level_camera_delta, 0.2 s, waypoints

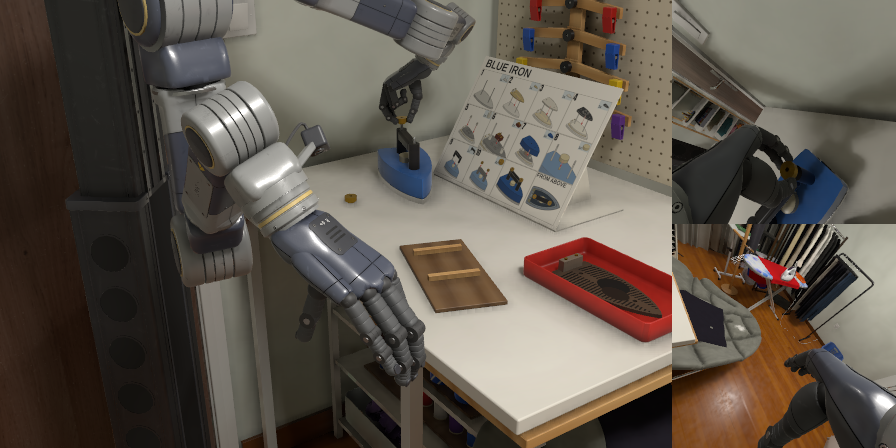R 4 401 618, 0 100 0, 88 0 -48, 96, tips 15 -12 123, 21 106 124, 4 106 125, -13 107 122, -28 104 102. L 129 481 1665, 0 100 0, 99 0 -12, 17, tips 15 -30 124, 24 -63 125, 5 -61 125, -10 -43 56, -22 -42 51. Base. Camera 1441, -2 41 91, 100 4 0

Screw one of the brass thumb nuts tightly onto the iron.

R500500500500500500500 L500505500500500500486t502480494i498513496m500508497r500500500l501501501 B501500500
